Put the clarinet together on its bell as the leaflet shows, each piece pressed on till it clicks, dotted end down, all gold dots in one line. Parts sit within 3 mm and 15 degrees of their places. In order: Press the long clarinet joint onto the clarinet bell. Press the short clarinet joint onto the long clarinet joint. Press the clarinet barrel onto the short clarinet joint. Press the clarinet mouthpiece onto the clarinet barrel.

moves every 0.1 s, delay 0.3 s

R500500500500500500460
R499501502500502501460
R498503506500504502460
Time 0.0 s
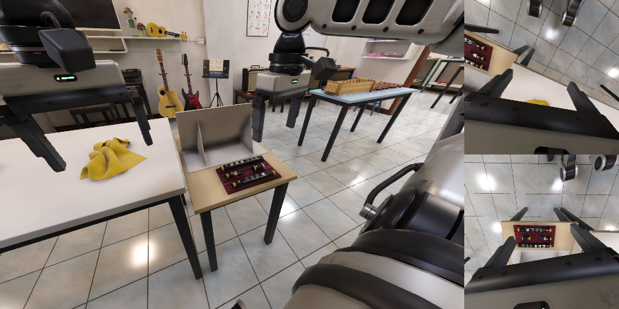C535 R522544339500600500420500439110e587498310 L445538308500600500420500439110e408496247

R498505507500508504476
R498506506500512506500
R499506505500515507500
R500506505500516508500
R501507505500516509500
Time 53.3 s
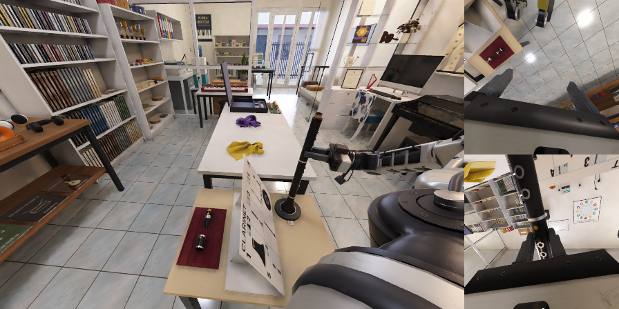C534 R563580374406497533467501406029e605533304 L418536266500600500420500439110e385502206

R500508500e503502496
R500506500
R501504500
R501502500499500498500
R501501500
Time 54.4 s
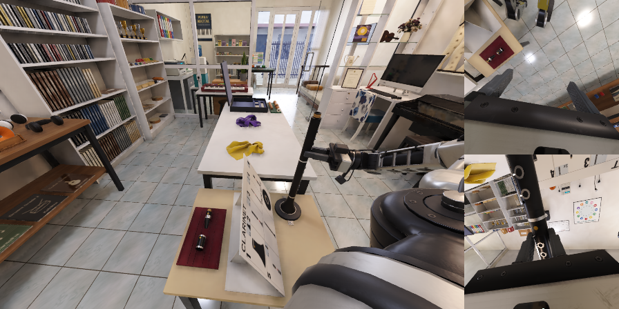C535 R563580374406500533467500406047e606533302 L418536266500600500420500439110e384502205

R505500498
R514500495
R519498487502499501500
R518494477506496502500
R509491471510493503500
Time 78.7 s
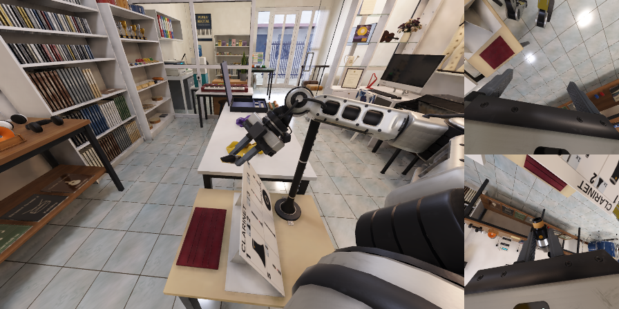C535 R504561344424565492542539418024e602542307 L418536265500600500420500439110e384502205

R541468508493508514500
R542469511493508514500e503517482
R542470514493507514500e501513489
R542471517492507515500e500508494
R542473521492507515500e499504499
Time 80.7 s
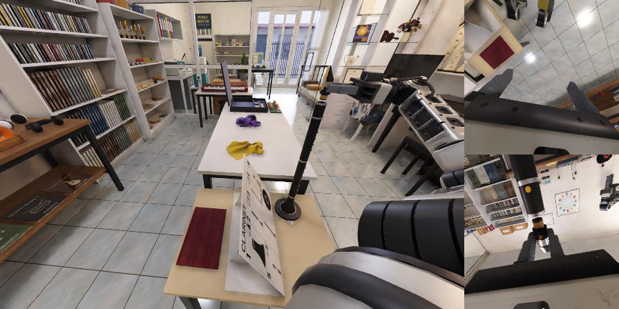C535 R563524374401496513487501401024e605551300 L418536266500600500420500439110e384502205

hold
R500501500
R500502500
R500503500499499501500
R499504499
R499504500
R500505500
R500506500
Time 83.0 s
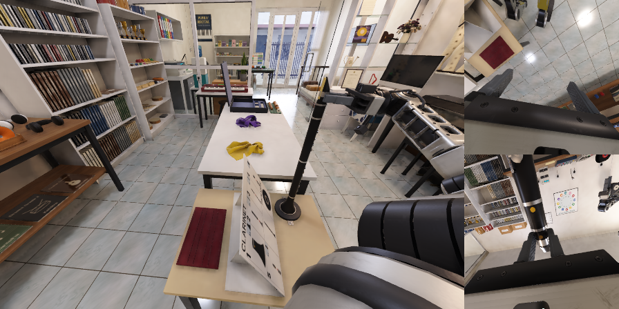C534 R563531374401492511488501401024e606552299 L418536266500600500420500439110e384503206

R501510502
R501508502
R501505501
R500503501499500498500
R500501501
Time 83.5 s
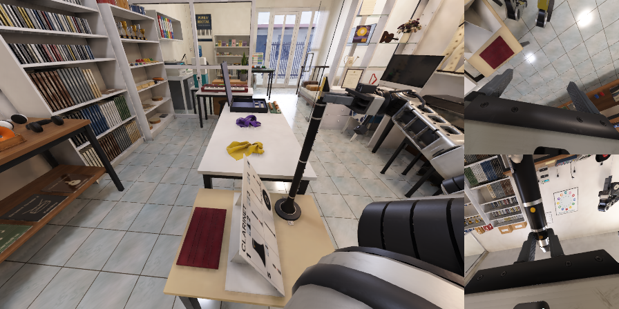C534 R563531374401493512488500401024e606552299 L418536266500600500420500439110e384502206

hold
hold
hold
R500501500499500499540
R500501500499500499540
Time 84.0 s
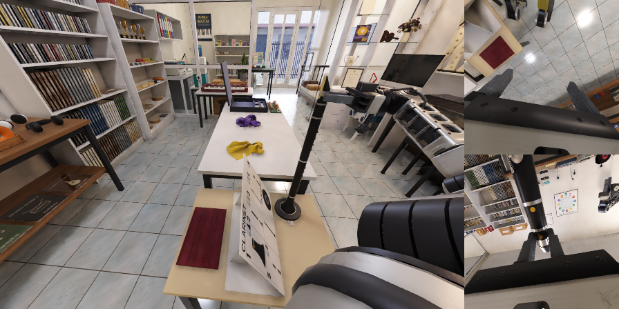C535 R563531374401495512488500401024e605552298 L418536266500600500420500439110e384502205

R500500500500500500535
hold
hold
hold
R504500499e499503501
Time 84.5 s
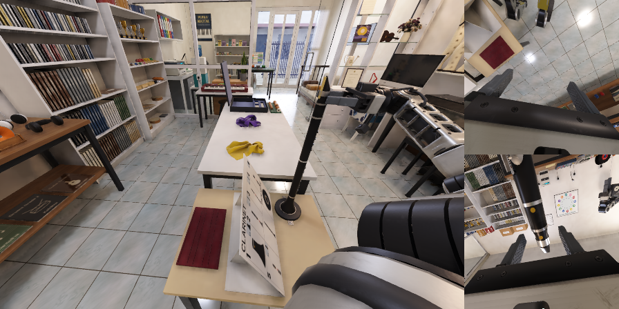C535 R563531374401495512488499401077e606551298 L418536266500600500420500439110e384502205

R512501499e499501502
R521502497500501500500e500501500
R527502493500502500500
R529503487500505500500
R526505481500508500500
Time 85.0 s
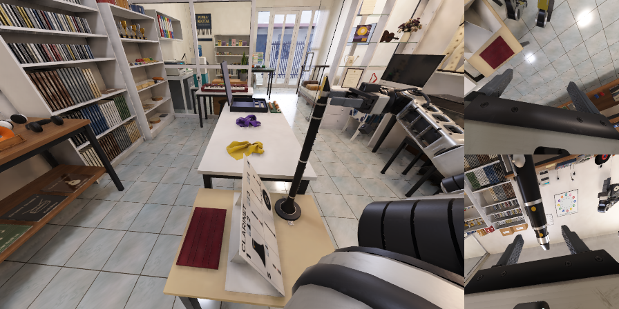C535 R568531373401495512488499401077e605552298 L418536266500600500420500439110e384502205

R521506479499510500500
R517505481499509500500e504515470
R514504484500507500500e501514478
R510503489500506500500
R506501493
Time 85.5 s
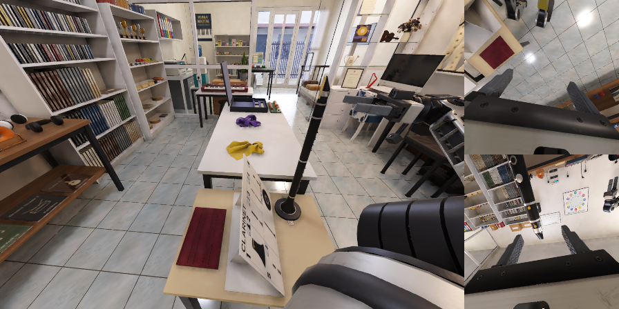C535 R582534363404495528472499404077e608558285 L418536266500600500420500439110e384502206

R502500497500501500500
hold
R500501500
hold
hold
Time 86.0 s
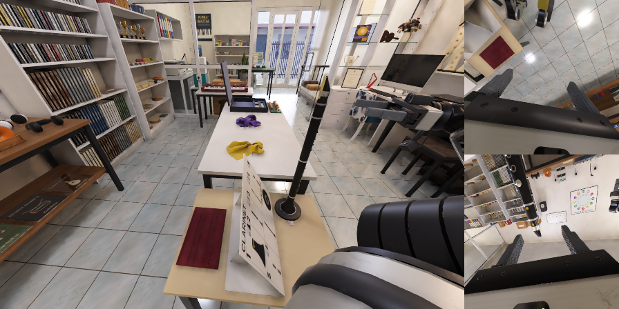C535 R584534360405496532468499405077e608561280 L418536266500600500420500439110e384502205

hold
hold
hold
hold
hold
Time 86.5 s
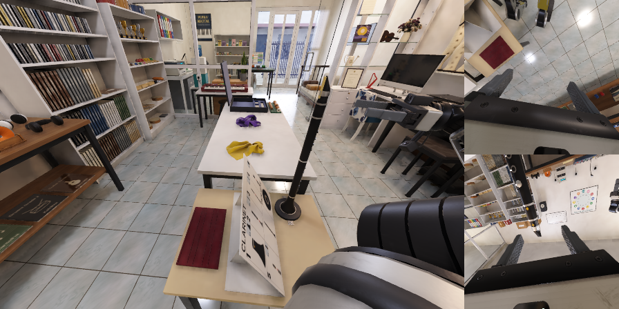C535 R584535360405495532468499405077e608561280 L418536266500600500420500439110e384502205

hold
hold
hold
hold
hold
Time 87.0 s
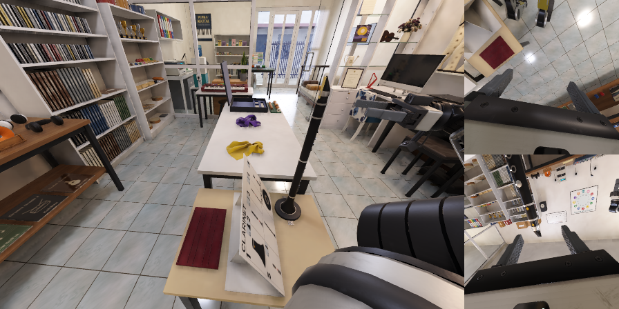C535 R584535360405495532468499405077e608561280 L418536266500600500420500439110e384502205

done
